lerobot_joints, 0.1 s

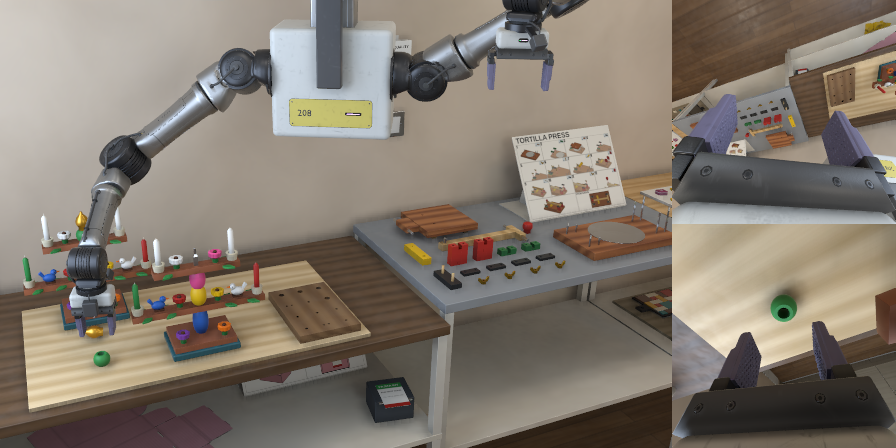R joints 22 54 -44 69 62 -65 -7, 437 -519 113, -1 0 -100, -23 97 1, 58. L joints -9 124 23 106 126 -91 26, 405 414 719, 0 0 -100, 0 -100 0, 94. Torso joints 615. Base. Camera 1925 229 1037, -92 -11 -39, -12 99 0
{"right_j1.pos": 21.9, "right_j2.pos": 53.8, "right_j3.pos": -44.1, "right_j4.pos": 69.3, "right_j5.pos": 62.3, "right_j6.pos": -64.9, "right_j7.pos": -6.9, "right_grip.pos": 62, "left_j1.pos": -8.9, "left_j2.pos": 124.5, "left_j3.pos": 23.3, "left_j4.pos": 106.2, "left_j5.pos": 125.9, "left_j6.pos": -90.9, "left_j7.pos": 26.4, "left_grip.pos": 100, "t1.pos": 614.9, "forward.pos": 0.0, "left.pos": 0.0, "turn_left.pos": 0.0}

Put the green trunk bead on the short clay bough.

{"right_j1.pos": 22.5, "right_j2.pos": 50.9, "right_j3.pos": -45.4, "right_j4.pos": 63.9, "right_j5.pos": 61.6, "right_j6.pos": -61.7, "right_j7.pos": -15.4, "right_grip.pos": 62, "left_j1.pos": -8.9, "left_j2.pos": 124.5, "left_j3.pos": 23.3, "left_j4.pos": 106.2, "left_j5.pos": 125.9, "left_j6.pos": -90.9, "left_j7.pos": 26.4, "left_grip.pos": 100, "t1.pos": 615.0, "forward.pos": 0.0, "left.pos": 0.1, "turn_left.pos": 0.0}
